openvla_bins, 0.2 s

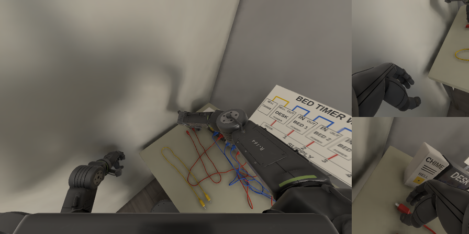R 123 73 818, -5 54 84, 95 -24 21, 26, tips 13 20 104, 18 59 105, 4 59 105, -10 59 102, -23 60 92. L -261 221 570, 14 61 78, 17 76 -63, 28, tips 13 -19 104, 17 -60 105, 3 -59 105, -11 -60 102, -23 -62 91. Base. Head 0 50. Camera 702, 0 -64 -77

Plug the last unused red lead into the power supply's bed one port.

129 130 131 128 128 128 82 128 128 128 128 128 128 128 128 128 128 128 128 128 128 128 128 128 128 128 128 128 87 128 128 128 128 128 128 128 128 128 128 128 128 128 128 128 128 128 128 128 128
